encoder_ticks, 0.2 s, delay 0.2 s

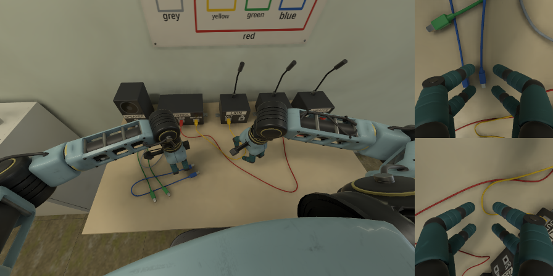R joints 31 72 -45 143 59 -90 47, 348 -236 99, 21 -2 -98, 94 28 20, 24, tips 19 -20 131, 19 20 131, -19 20 131, -19 -20 131. L joints 69 21 -86 105 -111 89 84, 388 2 62, 1 -4 -100, 100 2 1, 24, tips 19 20 131, 19 -20 131, -19 -20 131, -19 20 131. Torso joints 652. Base. Head -17 55. Camera 122 -23 581, 55 -17 -82, -29 -96 0
2399,2871,1533,3677,2720,1027,2582,24,19,-20,131,19,20,131,-19,20,131,-19,-20,131,2829,2290,1070,3244,787,3062,3002,24,19,20,131,19,-20,131,-19,-20,131,-19,20,131,652,0,0,2048,1854,2675

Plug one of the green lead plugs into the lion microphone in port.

2398,2872,1533,3677,2721,1029,2581,24,19,-20,131,19,20,131,-19,20,131,-19,-20,131,2817,2256,1060,3209,778,3079,3076,24,19,20,130,19,-20,131,-19,-20,131,-19,20,131,652,0,0,2048,1853,2675
